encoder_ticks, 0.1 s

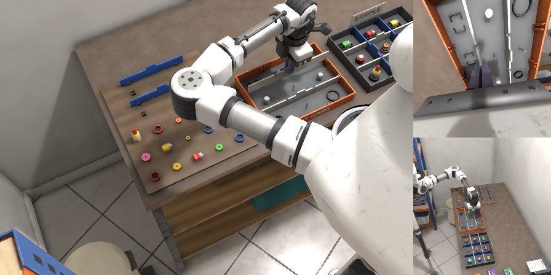R joints -24 88 94 115 -87 -87 13, 611 -243 76, 0 0 -100, -97 25 0, 3. Torso joints 653. Base. Camera 122 418 1085, 41 -29 -87, -65 -76 -5
1771,3052,3119,3359,1061,1055,2200,3,653,0,0,2048

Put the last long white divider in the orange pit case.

1771,3043,3130,3358,1074,1062,2200,0,653,0,0,2048
